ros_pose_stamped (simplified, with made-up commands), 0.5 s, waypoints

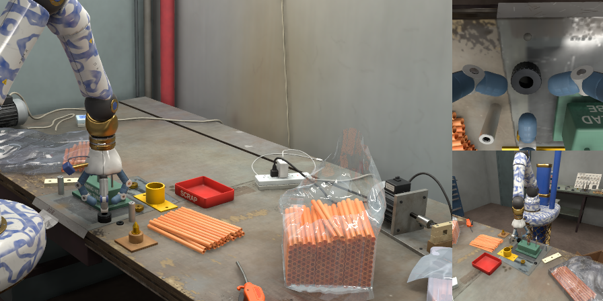R 423 91 36, 0 0 -100, 50 87 0, 40, tips 0 -28 133, 25 14 133, -24 14 132. Base. Camera -387 -1312 718, 61 72 -32, 77 -64 2
pose: {position: {x: 0.4235, y: 0.0907, z: 0.0361}, orientation: {x: -0.259, y: -0.966, z: 0.000, w: 0.002}}
gripper: {position: 0.0405}
thumb: {thumb_x: 0.0000, thumb_y: -0.0282, thumb_z: 0.1328}
index: {index_x: 0.0249, index_y: 0.0139, index_z: 0.1325}
middle: {middle_x: -0.0243, middle_y: 0.0139, middle_z: 0.1325}
base: {forward: 0.0000, left: 0.0000, turn_left: 0.000}

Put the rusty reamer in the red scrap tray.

pose: {position: {x: 0.4512, y: 0.1413, z: 0.1397}, orientation: {x: -0.475, y: -0.880, z: 0.000, w: 0.003}}
gripper: {position: 0.0404}
thumb: {thumb_x: 0.0000, thumb_y: -0.0280, thumb_z: 0.1319}
index: {index_x: 0.0251, index_y: 0.0141, index_z: 0.1324}
middle: {middle_x: -0.0237, middle_y: 0.0145, middle_z: 0.1318}
base: {forward: 0.0000, left: -0.0001, turn_left: -0.001}
